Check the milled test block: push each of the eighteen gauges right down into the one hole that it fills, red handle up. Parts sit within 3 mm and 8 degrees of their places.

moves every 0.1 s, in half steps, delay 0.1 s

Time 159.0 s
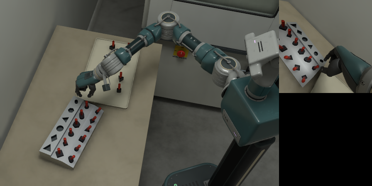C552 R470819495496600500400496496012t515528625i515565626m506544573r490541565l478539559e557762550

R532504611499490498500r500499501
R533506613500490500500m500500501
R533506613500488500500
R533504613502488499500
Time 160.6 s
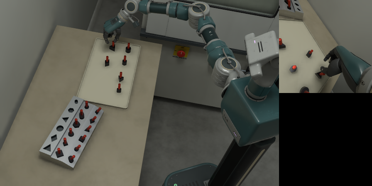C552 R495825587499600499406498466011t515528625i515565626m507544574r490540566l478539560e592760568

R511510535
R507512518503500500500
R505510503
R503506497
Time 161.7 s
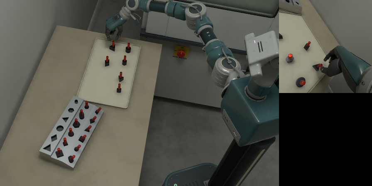C552 R497829594498600500406499466011t515528625i515565626m507544574r490540566l478539560e589761567

R504532499
R504534499
R503528497
R503518497
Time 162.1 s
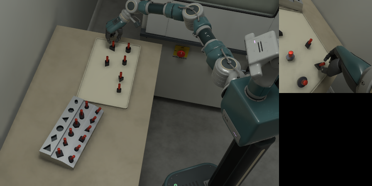C552 R497835594499600499406499466011t515528625i515565626m507544574r490540566l478539560e587761566

hold
hold
hold
hold
hold
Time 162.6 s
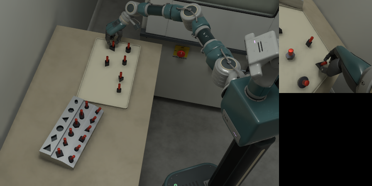C552 R497838594499600500406499466011t515528625i515565626m507544574r490540566l478539560e585762566

R503498495
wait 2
R502496496
hold
Rt500503500i500496500
Rt500506500i500494500
Ri501493500
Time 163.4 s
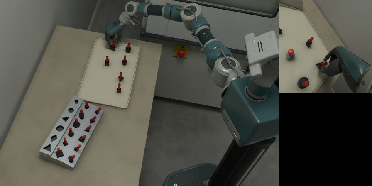C552 R497838594499600500406499466011t515529625i515565626m507544574r490540566l478539560e585762566

Rt500505500i501493500
Rt500505500i501493500
Rt500501500
Rt501505498i501494498m500500499l501500499
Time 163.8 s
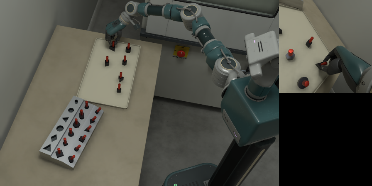C552 R497838594499600500406499466002t515534625i516558627m507544574r490540566l478539560e585762566

Rt501508497i501492496m500500497r500500497l501500497
Rt501509497
R505492496t501511497i502491497m500500497
R505484496m500500497r500500497l500500498
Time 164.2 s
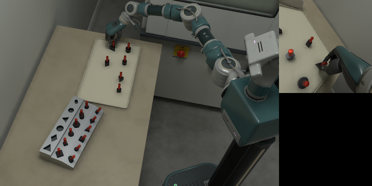C552 R497838594499600500406499466001t515534624i516556626m507544572r490540564l479539557e585762566

R505474496t501509498m500500497l500500498
R503464495
R499450486i501490497m500500497r500500497l500501498
R496440473500498500500
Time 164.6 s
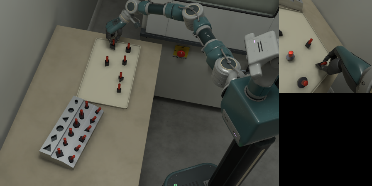C552 R497834594499600500406499466001t515535625i517557626m507544569r491540561l479539555e588761566

R486440449
R477444428500498500500m500500497r499501499l500501498
R468454407500498500500
R465466397500496500500
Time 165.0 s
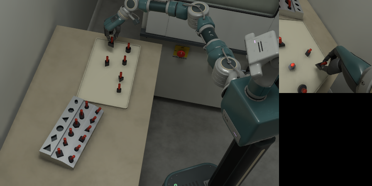C552 R494822585499600500406499465001t515534625i517556626m507544566r490540559l479541553e592760567

R461478390r500502499
R461486390500496500500
R461492390
R461496390498496501500
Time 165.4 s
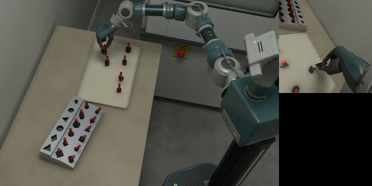C552 R486817564499600500407499463001t515534625i517556626m507544564r490542558l478541552e589759567

R463496388498496501500
R463498388500496500500
R463498388500496500500
R461498390e440502474
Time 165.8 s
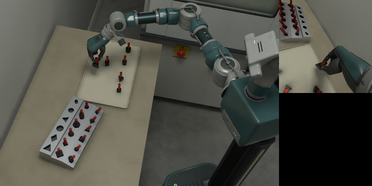C552 R477817541499600500408499460001t515534625i517556626m507544564r490542557l478541552e580760564

R462498391500496500500
R463498388
R463500388500496500500
R463498388
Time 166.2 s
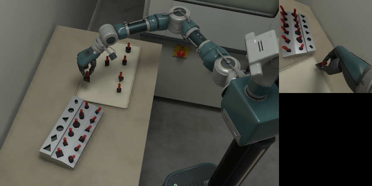C552 R468817518500600500409500458001t515534625i517556626m507544564r490542557l478541552e567761558

R462498391500496503500
R462498391e431484445
R462498391500496500500e434480438
R461494390e436488431
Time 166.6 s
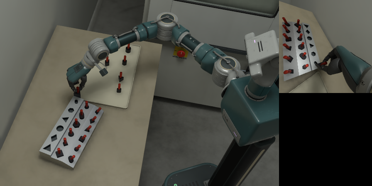C552 R460818496500600499410499456001t515534625i517556626m507544564r490542557l478541552e553762547

R464500390500496500500t502510498e435502424
R464498390
R464498390500498503500
R464498390500496503500
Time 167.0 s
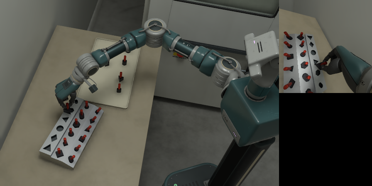C552 R451817473500600499411500454001t515534625i517557626m507544564r490542557l478541552e540760532

R462500391
R464500393500496500500
R467500400e464506393
R473500411e476504401
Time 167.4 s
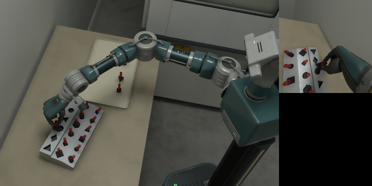C552 R443818451500600499413500451001t515535625i517557626m507544564r490542557l478541552e530762512

R478500430
R485504447
R493510469
R499512486
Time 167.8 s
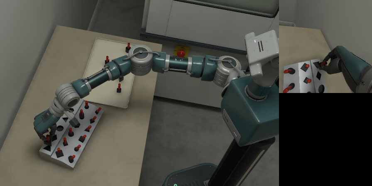C552 R437819435500600499413500451001t516535625i517557626m507544564r490542557l478541552e526763495

R500510497
R503506497
hold
hold
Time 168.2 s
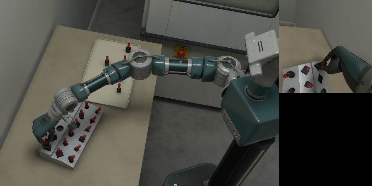C552 R436821434500600499413500451001t516535625i517557626m507544564r490542557l478541552e526764492

hold
hold
hold
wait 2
R505498503
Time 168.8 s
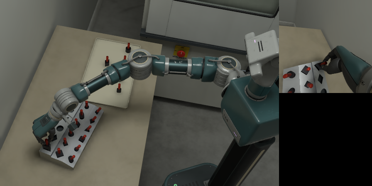C552 R436821434500600499413499451001t516535625i517557626m507544564r490542557l478541552e526764492

hold
hold
hold
R503502500502502499500
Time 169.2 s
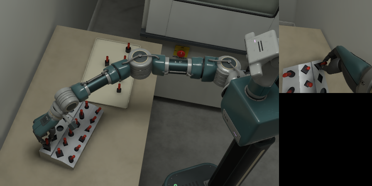C552 R436821434500600499413499451001t516535625i517557626m507544564r490542557l478541552e526764493

R501508502503504497500
R501512502503504497500
R503510500
R503510500
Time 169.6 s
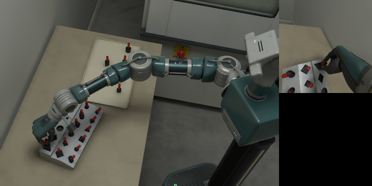C552 R436823435501600501412502453001t516535625i517557626m507544564r490542557l478541552e526765491

R504510499
R504512499
R504510499
hold
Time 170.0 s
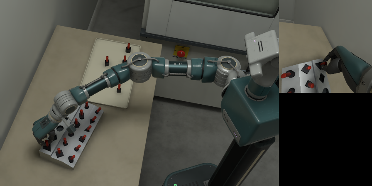C552 R436826435501600501412502453001t516535625i517557626m507544564r490542557l478541552e526766490

hold
hold
R504504499
R504510499
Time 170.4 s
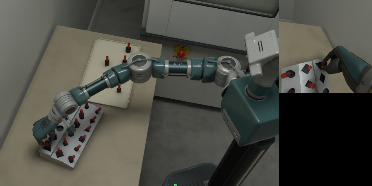C552 R436827435501600501412502453001t516535625i517557626m507544564r490542557l478541552e526767490

R504510499
R504506499
hold
hold
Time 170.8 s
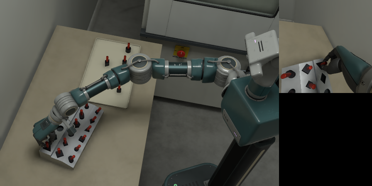C552 R436828434501600501412501453001t516535625i517557626m507544564r490542557l478541552e526768490

hold
R504502502t501505499i500495499
R504500502t500501500i500501500
Rt500499500
Rt500498500i500502500
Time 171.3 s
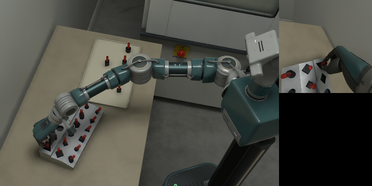C552 R436828434501600501412501453002t516534625i516557627m507544564r490542557l478541552e526768490

Rt500498500i500502500
R504496499t500497500i500503500
R504486499t500493499i499508499m500499503r500499502l500499502
R504476499t500496499i499506499m500498504r500498504l500499504
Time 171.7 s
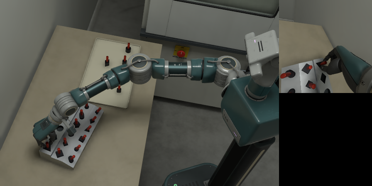C552 R436829435501600501412502453005t515532626i516560626m507544564r490542557l478541552e526768490

R506462501m500500507r500497504l500499503
R505452503m500500505r500499506
R512450518500502500500m500500503l500500502
R523462538500504500500m500500502
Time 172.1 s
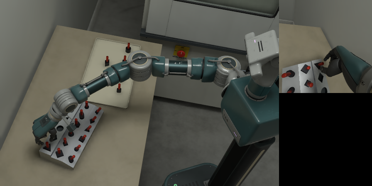C552 R436822435501600501412501453012t515528625i516566626m507543570r490540562l478540555e526765492

R535472562500510500500m500500502r500500502e515476584
R543482581500514500500t499501500r500500501l500500502e520474597
R551488593500522500500m499501502e528480604
R556494599500526500500
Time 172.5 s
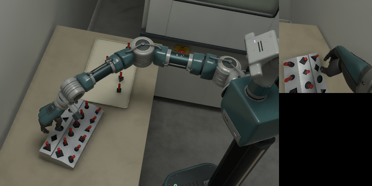C552 R442816447501600501409501459012t515528625i516566626m507543573r490540566l478540557e529759508

R555498602500530500500l501499501
R555502602502530499500m500500501l501499501
R555504602502530499500
R555506602500530500500
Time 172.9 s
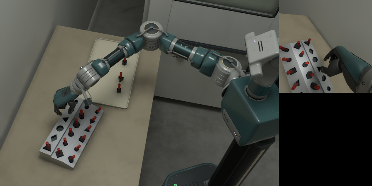C552 R453816468500600500402500478011t515529624i516566626m506544574r490540566l479539559e538758529

R555508602500530500500
R555508602500530500500e560500567
R554506603502530499500e562500560
R554506603502530499500e565502558
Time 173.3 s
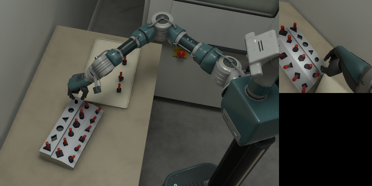C552 R464817489500600500400500500011t515529624i516566626m506543574r490540566l479539559e551758545

R555508602500530500500e567504553
R555506602500530500500
R555506602500530500500
R555506602502530499500
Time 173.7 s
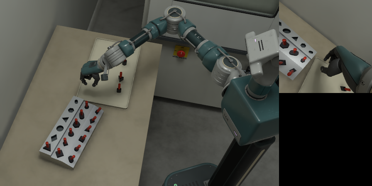C552 R475819511500600500402500521011t515529624i516566626m506543574r490540566l479539559e565758557

R555506602502530499500
R555508602500530500500
R555508602500530500500
R555506602500530500500e572504521
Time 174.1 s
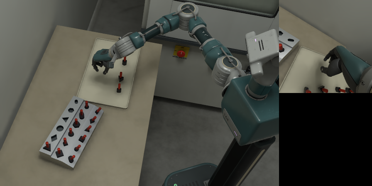C552 R486821532500600500409500542011t515529624i516566626m506543574r490540566l479539559e580759564

R555506602501530502500e569504518
R555506602501530502500e567506512
R555506602500530500500e561500512
R555506602500532500500e555504507
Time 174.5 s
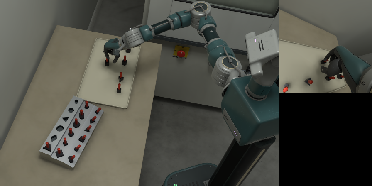C552 R497822554499600500420499560011t515529624i516566626m506543574r490540566l479539559e595759568

R555508602502530499500
R554508600503528500500
R551508593501524502500
R546508584500518500500
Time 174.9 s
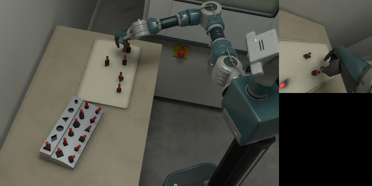C552 R508824575499600500435499576011t515529624i516566626m506543574r490540566l479539559e607760569

R539508569500512500500
R529508554
R518510532
R510512515
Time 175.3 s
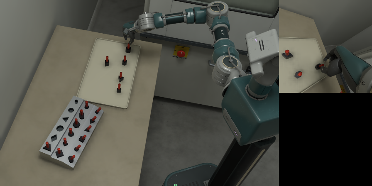C552 R516826590499600500442499582011t515529624i516566626m506543574r490540566l479539559e614759570

R504510502
R502506499e494508499
R500502497
hold
